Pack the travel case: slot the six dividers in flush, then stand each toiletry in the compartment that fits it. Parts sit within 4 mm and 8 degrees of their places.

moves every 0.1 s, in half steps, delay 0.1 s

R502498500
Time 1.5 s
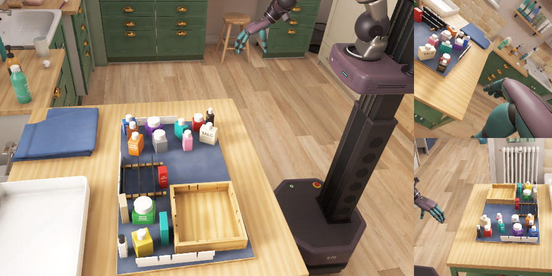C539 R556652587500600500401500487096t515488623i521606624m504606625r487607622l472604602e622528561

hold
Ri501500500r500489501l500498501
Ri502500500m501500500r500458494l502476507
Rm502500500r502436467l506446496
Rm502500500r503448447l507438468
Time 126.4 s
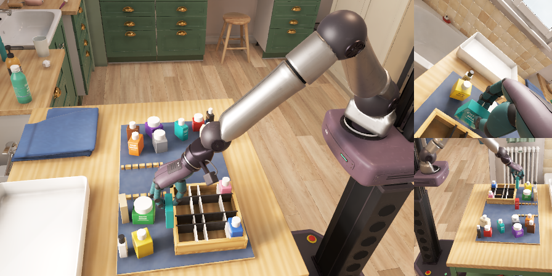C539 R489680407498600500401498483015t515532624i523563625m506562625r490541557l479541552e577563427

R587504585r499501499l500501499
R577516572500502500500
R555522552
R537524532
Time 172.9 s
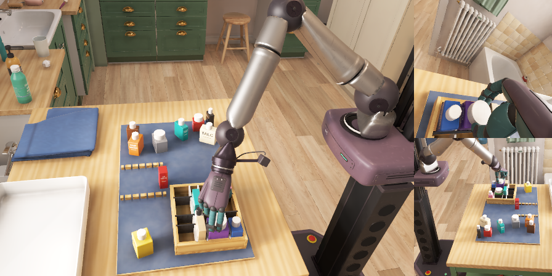C539 R521692400501600498472499404040t515519624i523574625m506575625r490543556l478542551e558576479

R502514502
R502514502
R502512500
R502512500
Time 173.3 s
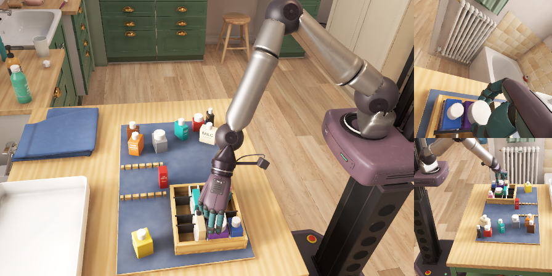C539 R521695400501600498472499404040t515519624i523574625m506575625r490543556l478542551e557578479

R502510500
R502508500
Rt501517496i500491498
Rt500508499i500496499m500496499
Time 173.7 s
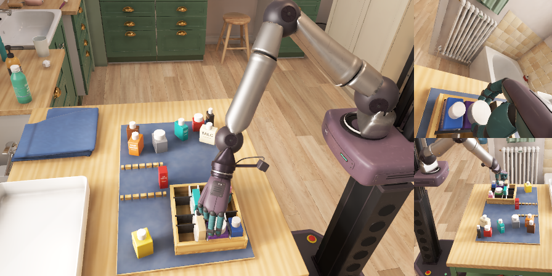C539 R521696400501600498472499404040t515519624i524574625m506575625r490543556l478542551e556579479

R502500502t500499500i500501500m500501500
R502498502t500498500i499503500m500502500
Rt500496500i499504500m500504500
Rt500495500i500505500m500505500r500498502l500499502
Rr500499504
Rt500498500m500502500r500498507l501498506
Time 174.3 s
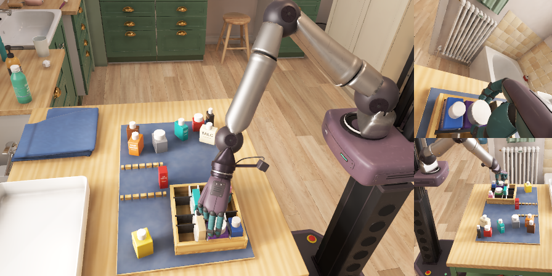C539 R521696400501600498472499404050t515514624i523579625m506580625r490542557l478541552e556579479

Rl501499503
Rr500500504
R502492500r500500502l501499503
R502484500r500500502
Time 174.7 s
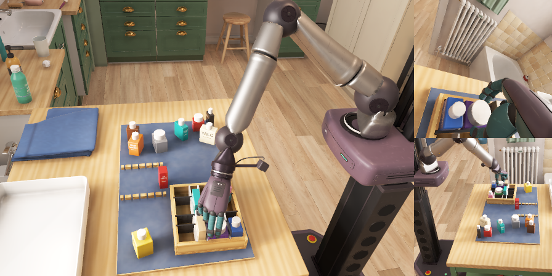C539 R521696400501600498472499404052t515513624i524581625m506581625r490541563l478540556e556579479

R500464500
R498444502r500500502l500500502
R486434499r500499501l500500501
R468436496502498500500t500501500i500499500m500499500
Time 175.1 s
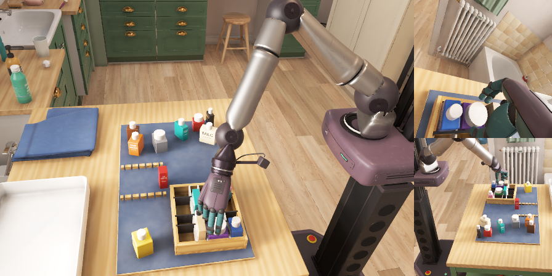C539 R520690400500600498472498404052t515513624i524581625m506581625r490541565l479539559e559574479

R437452488502496500500t500507500i500493500m500493500e503486466
R408472482502494500500t501506500i500497500m500497500e482514458
R382486477500492500500t500505500i500495500m500495500e463540452
R366494475500492500500t500504500i500495500m500495500e453560448
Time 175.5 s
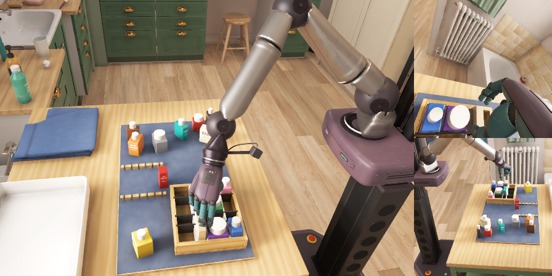C539 R512684399500600499474499403043t515518624i524576625m506576625r490540566l479539560e560573475

R360496474500492500500e448576445
R358498474502492500500t500504500i500496500m500496500
R364506475502492502500t500504499m500498499
R374518477t501511498i499494499m500495499r500501498l500501498
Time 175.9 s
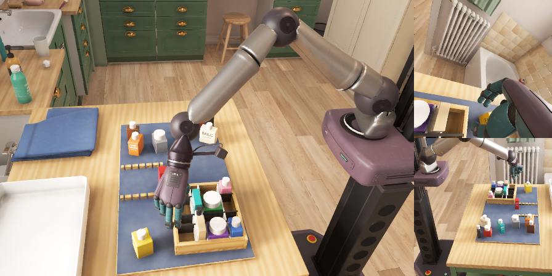C539 R491683394501600499478500402035t515521624i524571625m506572625r490540566l479539560e552583466

R398528482500496502500t500502500i500498500m500498500r501500500l501500500
R425530487500496502500t500506499i500496499m500496499r500500498l500500498
R454522493t499495501i501503500m500502500r500500501l500500501
R478512498m500502501r500500501l500500501
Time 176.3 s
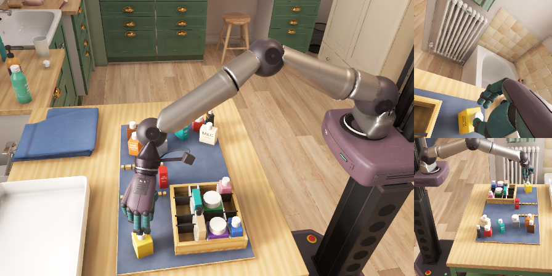C539 R473687391501600500482500402025t515527624i523568625m506568625r490540565l479539559e545600457

R492504500i500503501m500503501
hold
hold
hold
